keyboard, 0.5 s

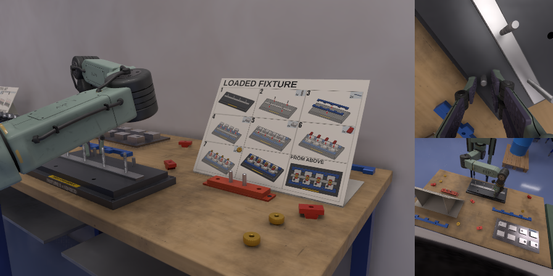R -353 246 977, 0 100 0, -95 0 -31, 25. Base. Camera 1164, 0 22 98, 100 2 0

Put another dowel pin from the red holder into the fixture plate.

> d23 r40 s11 e3 z4
